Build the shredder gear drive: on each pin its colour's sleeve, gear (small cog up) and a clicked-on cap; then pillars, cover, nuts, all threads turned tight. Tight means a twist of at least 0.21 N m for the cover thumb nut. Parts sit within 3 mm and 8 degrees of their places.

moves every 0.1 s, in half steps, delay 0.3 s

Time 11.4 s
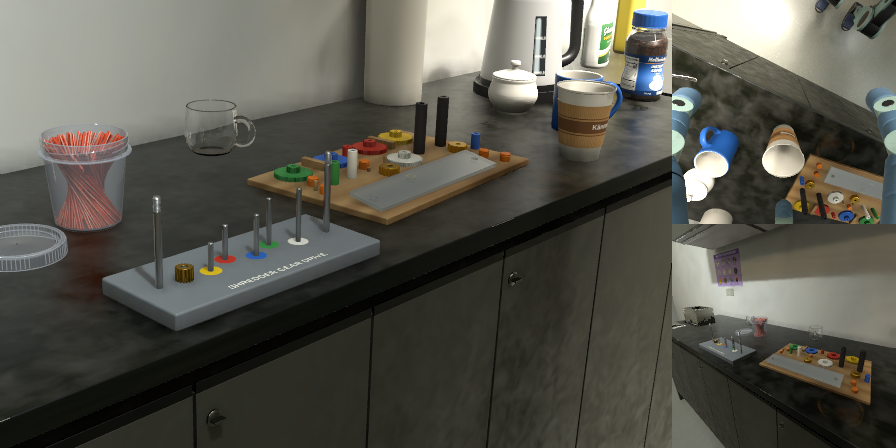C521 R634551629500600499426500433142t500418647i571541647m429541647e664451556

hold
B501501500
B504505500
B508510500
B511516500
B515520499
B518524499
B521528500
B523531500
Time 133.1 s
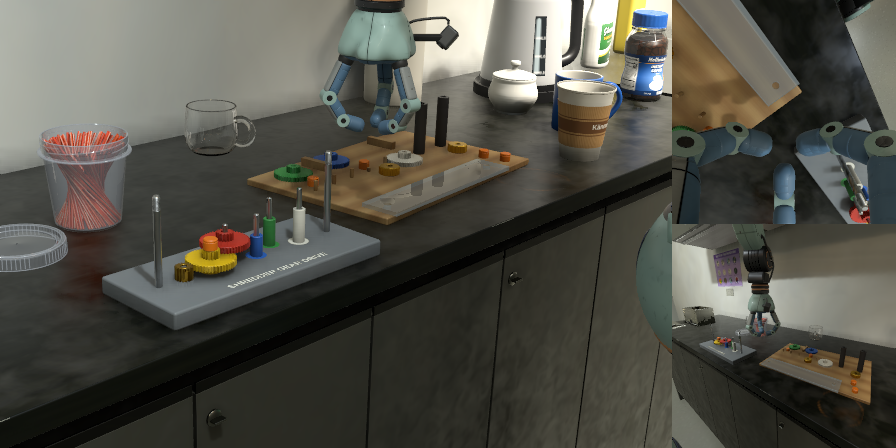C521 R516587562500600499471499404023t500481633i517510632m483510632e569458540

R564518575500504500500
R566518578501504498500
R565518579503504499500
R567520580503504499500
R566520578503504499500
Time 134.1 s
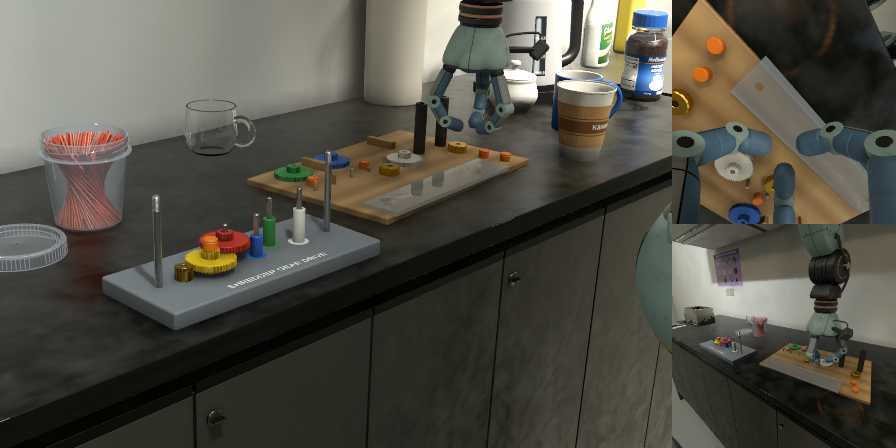C521 R552598605500600500465500406023t500481633i517510632m483510632e579464562

R532520538
R521518526503500499500
R512516514
hold
hold
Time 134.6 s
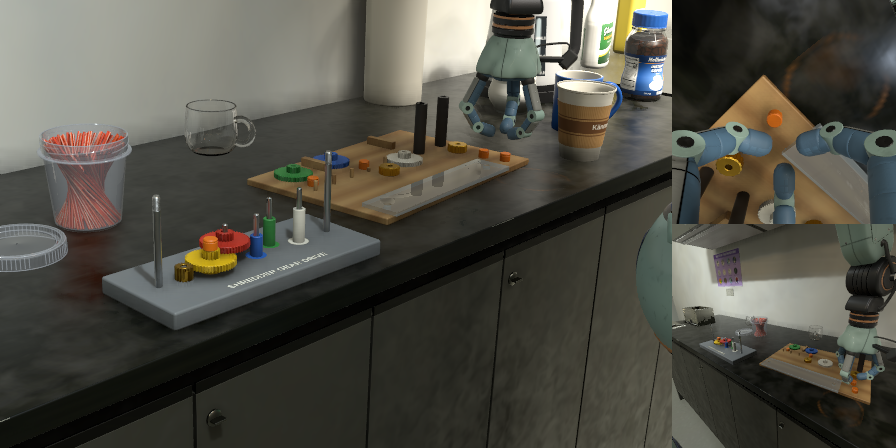C521 R565604621499600499463499407023t500481633i517510632m483510632e584470573

R500500500
hold
hold
R498506499
R498514499
R498522499
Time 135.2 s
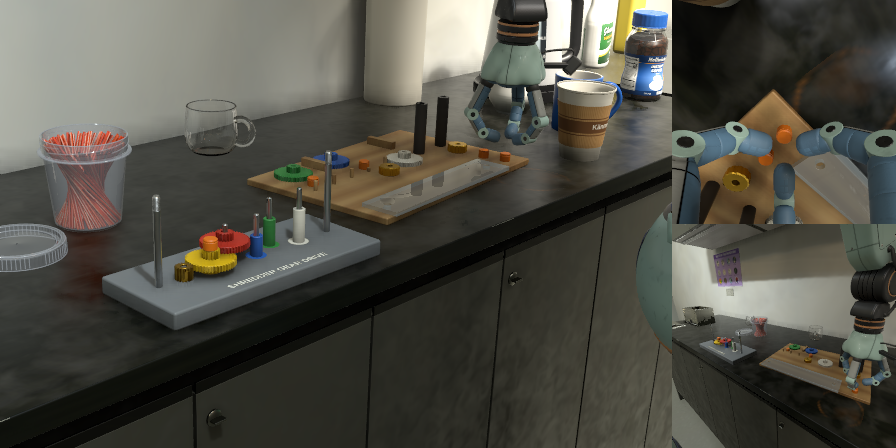C521 R567606623500600500463500407023t500481633i517510632m483510632e584472575

R498526499
R498522499
R500516500
R500510500
R500508500
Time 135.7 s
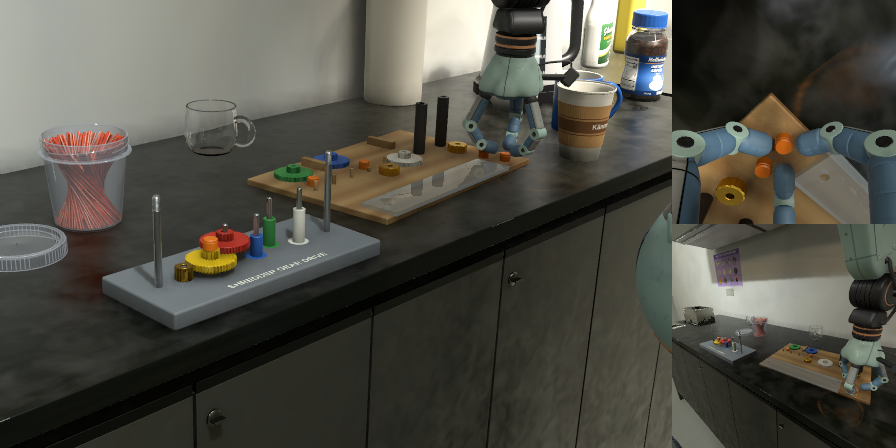C521 R567611623500600500463500407023t500481633i517510632m483510632e583475577

hold
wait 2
Rt500505500i496498500m504497500
hold
Rt500505500i496498500m504497500
Rt500504500i496498500m504498500
